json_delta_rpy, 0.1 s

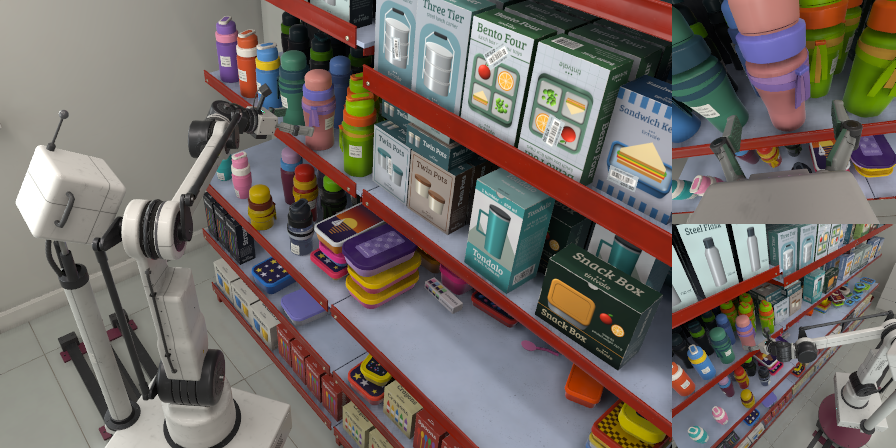R 708 -8 455, 78 -53 -34, -56 -83 0, 120. Base. Camera -763 -644 1357, 74 26 -62, 33 -94 -1

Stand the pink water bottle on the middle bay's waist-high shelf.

{"arm": {"position": {"x": 10.6, "y": -7.3, "z": -4.8}}}
